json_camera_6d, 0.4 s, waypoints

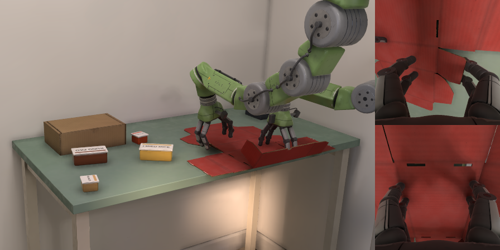R 332 85 1857, -4 95 30, 56 27 -78, 126, tips 18 -73 147, 18 72 147, -18 72 147, -18 -73 147. L 104 50 1834, 20 87 46, -81 41 -42, 88, tips 18 53 146, 18 -51 147, -18 -51 147, -18 50 147. Base. Camera 634, 3 -95 -30
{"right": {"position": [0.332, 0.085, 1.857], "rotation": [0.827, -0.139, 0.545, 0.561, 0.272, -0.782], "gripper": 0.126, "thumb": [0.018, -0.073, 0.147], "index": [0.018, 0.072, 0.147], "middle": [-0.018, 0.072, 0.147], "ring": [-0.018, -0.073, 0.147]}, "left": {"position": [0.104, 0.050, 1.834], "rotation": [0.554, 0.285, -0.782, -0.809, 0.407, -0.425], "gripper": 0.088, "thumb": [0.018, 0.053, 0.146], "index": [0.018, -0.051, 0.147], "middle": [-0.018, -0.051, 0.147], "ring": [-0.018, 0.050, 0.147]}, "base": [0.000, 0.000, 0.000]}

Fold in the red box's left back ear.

{"right": {"position": [0.333, 0.096, 1.860], "rotation": [0.827, -0.136, 0.546, 0.561, 0.260, -0.786], "gripper": 0.115, "thumb": [0.018, -0.074, 0.147], "index": [0.018, 0.066, 0.149], "middle": [-0.018, 0.069, 0.148], "ring": [-0.018, -0.074, 0.147]}, "left": {"position": [0.154, 0.016, 1.857], "rotation": [0.552, 0.298, -0.779, -0.820, 0.366, -0.441], "gripper": 0.083, "thumb": [0.019, 0.048, 0.147], "index": [0.018, -0.051, 0.147], "middle": [-0.018, -0.051, 0.147], "ring": [-0.018, 0.051, 0.147]}, "base": [0.000, 0.000, 0.000]}
